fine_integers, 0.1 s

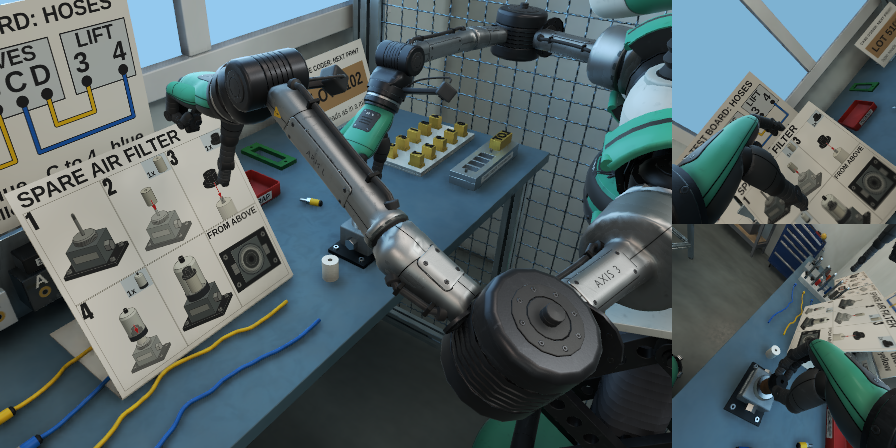R 470 53 119, 2 -1 -100, 25 97 -1, 14, tips 16 32 124, 23 60 125, 6 62 125, -10 40 60, -21 40 54. L 599 291 291, 42 -9 -90, -76 52 -40, 96, tips 15 12 123, 24 -105 124, 6 -106 125, -10 -40 67, -22 -39 60. Base. Camera 159 839 627, 35 -75 -56, -91 -42 -1
47006,5275,11872,3862,31009,-133,1430,1589,3161,12395,2340,6000,12495,602,6181,12510,-980,4002,5963,-2124,3956,5401,59877,29137,29056,-13365,24365,-4098,9600,1508,1227,12300,2372,-10540,12434,595,-10614,12531,-1018,-4025,6652,-2159,-3896,5964,0,0,0

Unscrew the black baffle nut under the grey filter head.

47066,5197,11935,-3491,31114,-141,55,1694,5182,11672,2154,5018,12179,608,5087,12062,-980,4102,5663,-2124,4056,5202,59876,29132,29049,-13364,24368,-4096,9600,1504,1195,12310,2376,-10543,12432,548,-10616,12531,-1022,-4034,6631,-2104,-3916,5949,-3,-5,0
